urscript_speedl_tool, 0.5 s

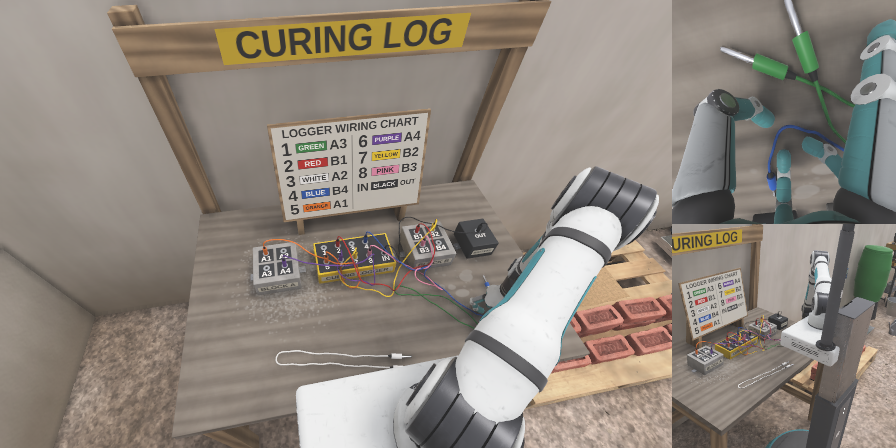R 492 964 435, 0 100 0, -55 0 84, 44, tips 0 -30 133, 112 -37 130, 18 24 132, -17 24 133, -112 -36 130. Base. Camera 976, 0 76 64, 100 0 0

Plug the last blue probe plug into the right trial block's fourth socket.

speedl(in_tool([-0.001, 0.000, -0.043, 0.00, 0.00, 0.00]), a=5)
rq_move(172)
set_thumb([0.000, -0.006, 0.004])
set_index([0.000, 0.000, 0.000])
set_middle([0.004, 0.007, 0.006])
set_ring([-0.005, 0.007, 0.005])
set_little([0.000, 0.000, 0.000])
set_base([0.000, 0.000, 0.000])
